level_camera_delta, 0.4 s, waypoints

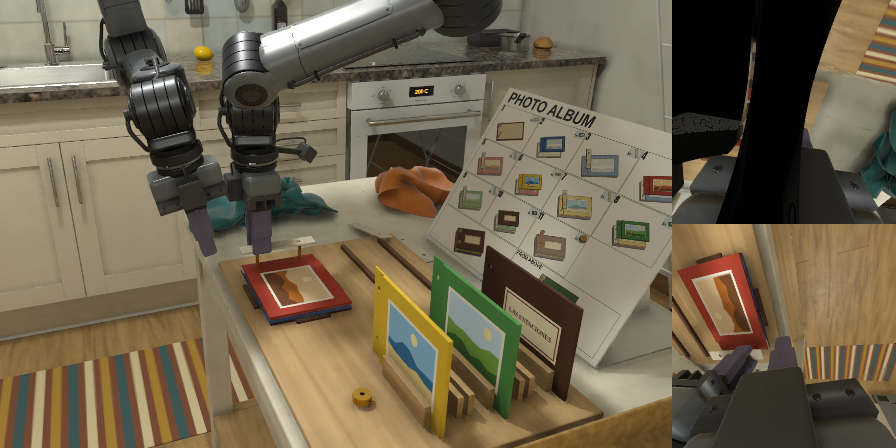R -184 377 797, 19 98 7, -91 21 -36, 0. L -117 401 860, 0 100 0, -38 0 93, 21. Base. Camera 1283, 0 40 92, 100 -1 0

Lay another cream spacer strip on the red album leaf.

R500500500500501500500 L500507500500499500479 B500500500
